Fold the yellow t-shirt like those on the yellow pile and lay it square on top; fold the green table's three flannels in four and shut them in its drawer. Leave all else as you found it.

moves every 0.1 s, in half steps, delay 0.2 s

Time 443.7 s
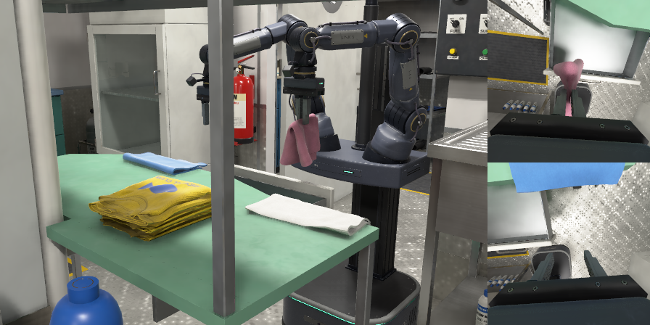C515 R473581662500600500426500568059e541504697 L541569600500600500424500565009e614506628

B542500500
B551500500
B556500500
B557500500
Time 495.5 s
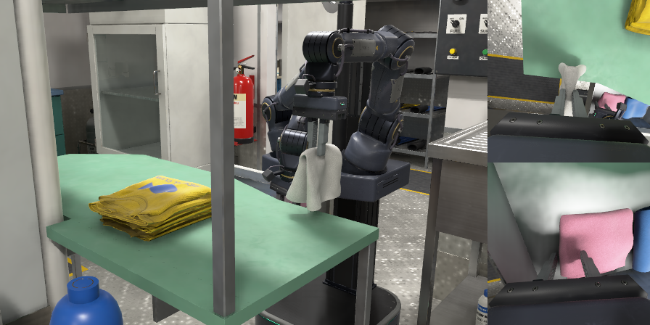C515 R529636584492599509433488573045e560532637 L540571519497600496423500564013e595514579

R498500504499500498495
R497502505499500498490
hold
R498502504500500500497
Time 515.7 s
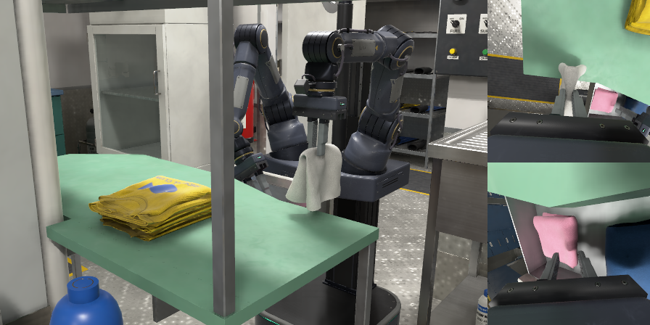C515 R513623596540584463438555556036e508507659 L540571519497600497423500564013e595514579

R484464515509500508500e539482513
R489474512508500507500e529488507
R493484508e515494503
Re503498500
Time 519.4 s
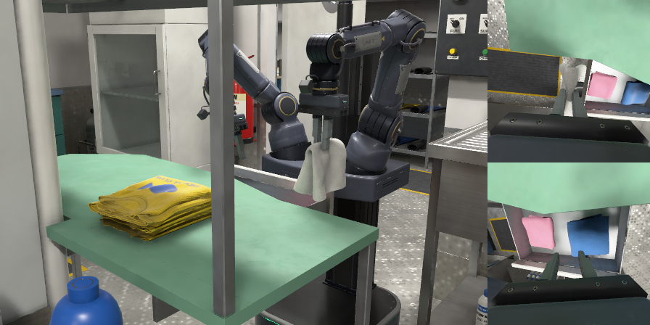C515 R493598615523595478428532562036e474513700 L546573541499600499425500566013e606504591

R453488543501470520500 L463508587505502503500
R451488545499470521500 L461508588505502503500
R453488546499470521500 L460508587504500505500
R454488548499470521500 L457508587504500505500
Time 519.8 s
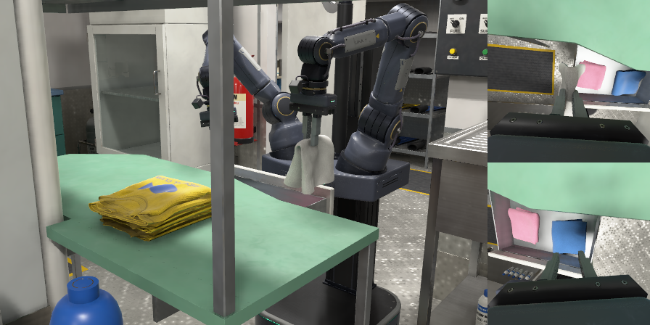C515 R482594625514597482414521547036e477510709 L540575559498600502426497567013e608500597

R454488545499470521500 L450510582504500505500
R454488542499470521500 L441510571505500506500
R453488543499470521500 L435510566506500508500
R451486545499470521500 L430510567506500508500
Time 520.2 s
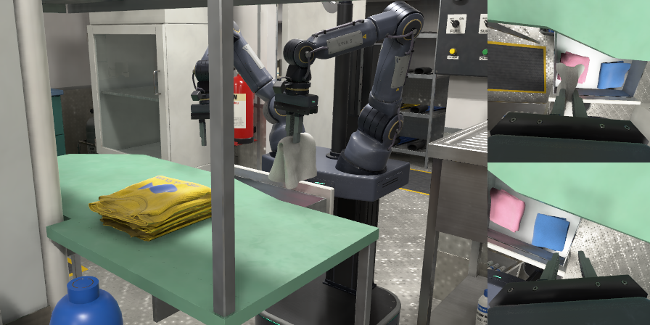C515 R472592635502599483404506526036e483506717 L530577578495600505426493567013e606499599

R454486542498470520500 L432508565505500506500
R456488544498470520500e536486525 L432508565505500506500
R457492542499470521500e536488522 L434510564505500506500e450516492
R460496543498470520500 L434510564505500506500
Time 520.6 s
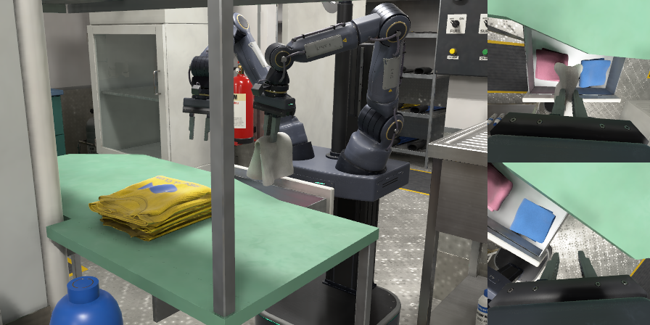C515 R460589646489598481401489500036e494501725 L513580594490599509427486566013e593501598

R464502542497470518500 L434510564506500508500
R464506542498470520500 L434508564506500508500
R466508543498468520500 L432510565505500506500
R466508543497468518500 L432510565505500506500
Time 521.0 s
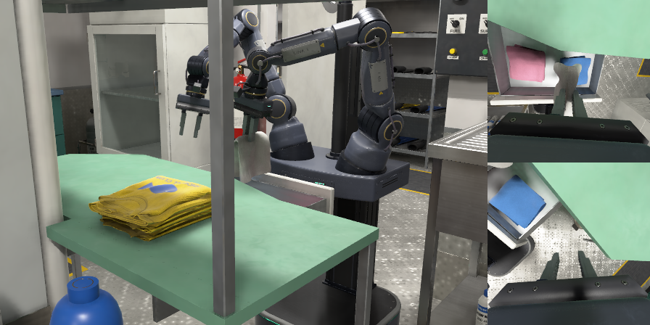C515 R452589654481595476405476480036e501498727 L500582607486598513427481566013e584504598

R467508542497470518500 L434510564506500508500
R467508542498468520500 L434512564506500508500
R469508541497468518500 L437516562503500507500
R469508541497470518500 L437522559503500507500
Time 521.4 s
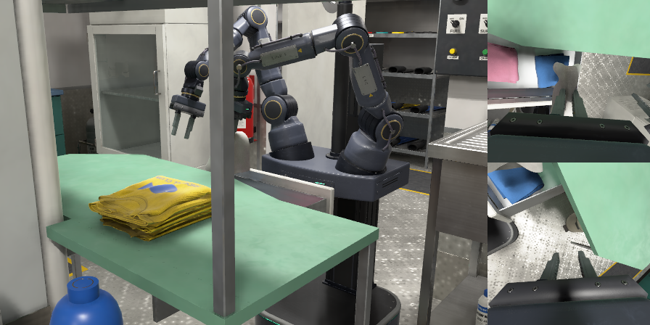C515 R444591663474592469416463460036e508496726 L485584622482597517428475565013e571508601

R471506537498472517500 L445526553506500508500
R475504533498474517500 L453528546506500508500
R480504529499478514500 L462528536506500508500
R480504526499480511500e485512523 L471532528505500506500
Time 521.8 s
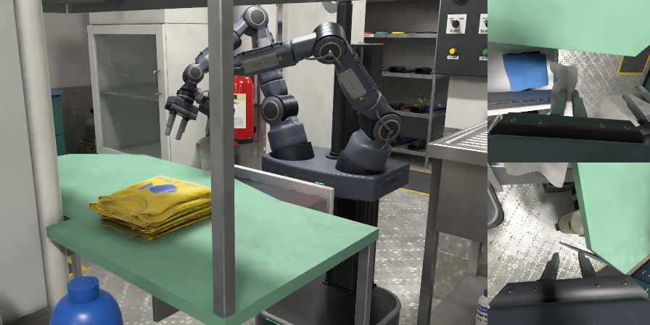C515 R435594673470587460435451442036e508496727 L469590636477595521430469564012e556515607

R483504524499480511500e484514528 L479536522505500506500
R486502521498484510500e488512523 L485536517505500506500
R490500516499488508500 L492530509505500506500
R491500515499490506500 L495526507504500505500
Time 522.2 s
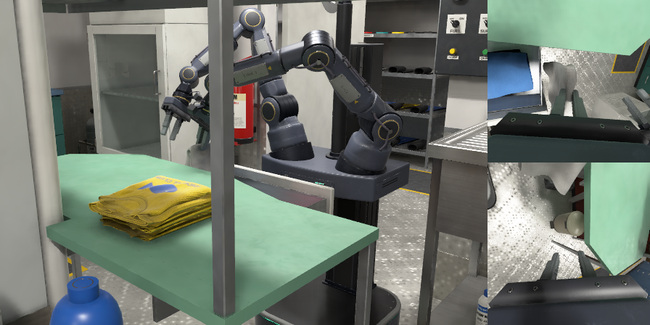C515 R431595678469584455447446435036e506498730 L463597642474593524431464563012e551518608

R495500509499492506500 L497518505504500505500
hold
hold
hold
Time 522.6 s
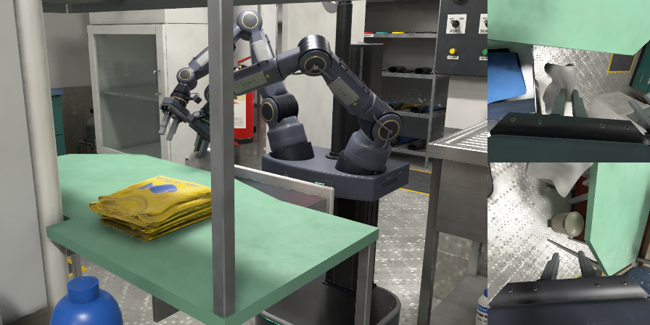C515 R429595681469582452456443431036e504499734 L461603644470591527432460562012e549521607

hold
hold
hold
R504496499 L504498499
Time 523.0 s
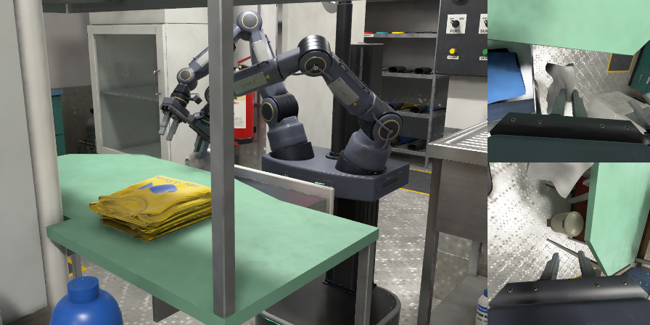C515 R429595681469582452456443431036e504499734 L461603644470591528432459561012e549521607

hold
hold
hold
hold
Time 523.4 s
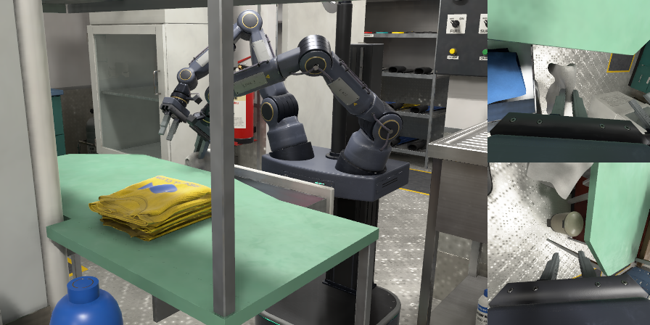C515 R429595681469582452456443431036e505499733 L462603643470591528432459561012e550521607

hold
L503502497501500502500
L506506495504500505500
L511510494506500508500e510506474
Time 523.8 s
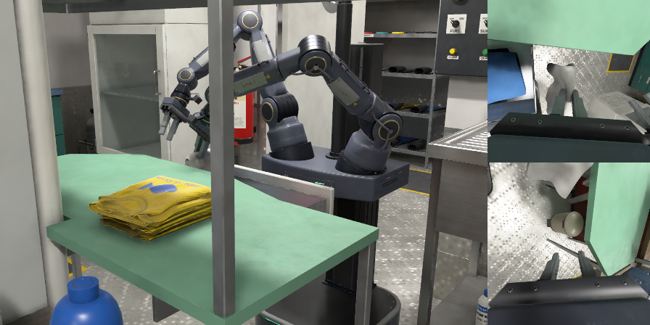C515 R429595681469582452456443431036e505499733 L462603643470591528432459561012e550521607

L514512491508500509500e514508466
L516514487509500511500
L517518483510500512500
L525518480510500512500
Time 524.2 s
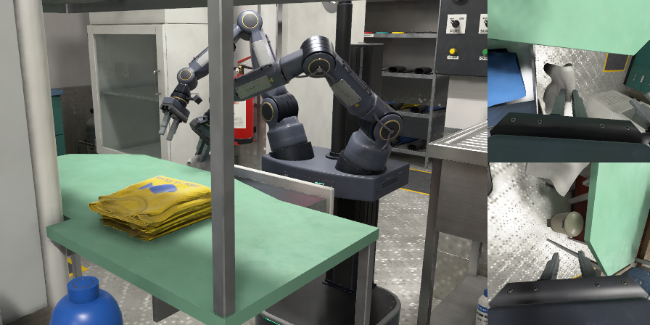C515 R429595681469582452456443431036e505499733 L463606642465588532435453559012e553522600

L531518475512500511500
L536516471512500511500
L536516471509500511500
L537518470506500508500
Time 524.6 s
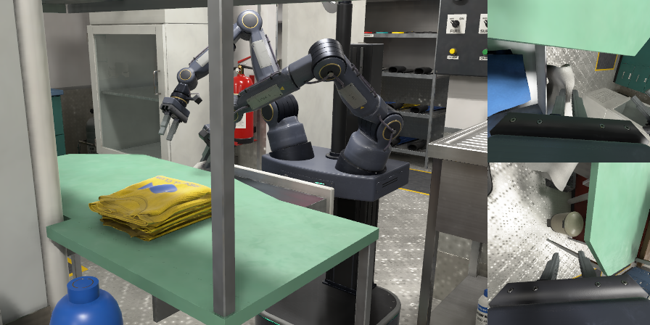C515 R429595681469582452456443431036e505499733 L468610637458583538439444556012e557524592

L536520468505500506500
L536524468
L536528471499500498500
L534530472496500495500
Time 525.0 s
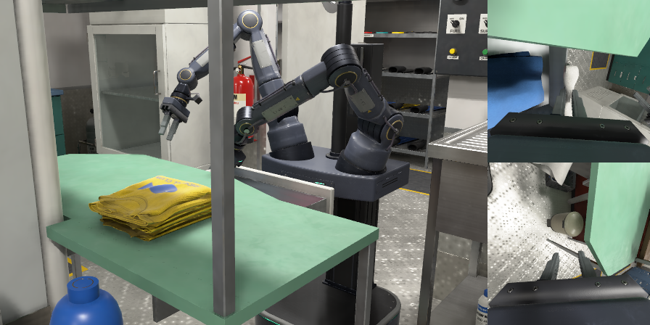C515 R429595681469582452456443431036e504499734 L476615629452577542443436552011e567528580

L534528472496500495500
L531522472496500495500
L527514476496500495500
L522508482
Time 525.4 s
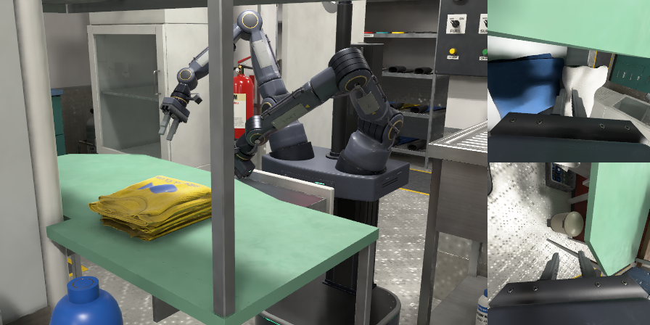C515 R429595681469582452456443431036e504499734 L482621624454579541442438553011e569529577

L517506486497500497500
L512502493
hold
hold
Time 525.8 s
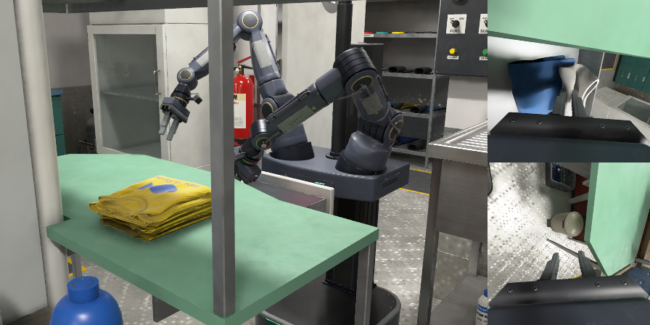C515 R429595681469582452456443431036e504499734 L487623619456581539440441554011e572529576

hold
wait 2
L506498495
L510498490
L516496485
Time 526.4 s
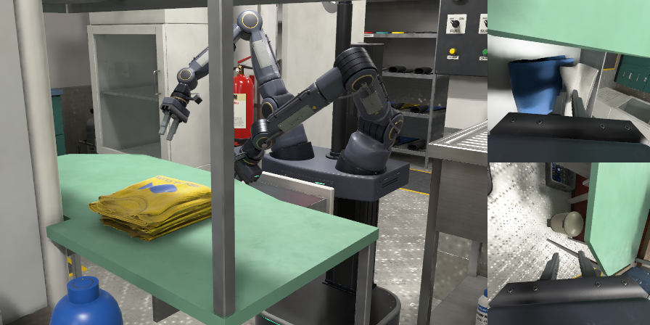C515 R429595681469582452456443431036e504499734 L487623619457581539440442555011e572529576

L519496479
L522498477501502502500
L522502477
L521508478504500505500
